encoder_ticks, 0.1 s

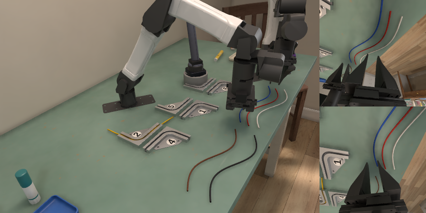R joints 46 33 80 68 84 78, 291 29 44, -10 6 -99, 53 85 0, 25. L joints 28 -17 128 54 86 -6, 245 191 78, 19 -19 -96, 57 82 -5, 25. Camera 889 -368 491, -83 19 -53, 27 96 -8
2573,2427,2963,2820,3001,2935,25,2369,1857,3504,2662,3023,1982,25

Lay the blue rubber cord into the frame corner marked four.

2576,2435,2954,2823,3002,2930,25,2364,1855,3506,2662,3021,1978,25
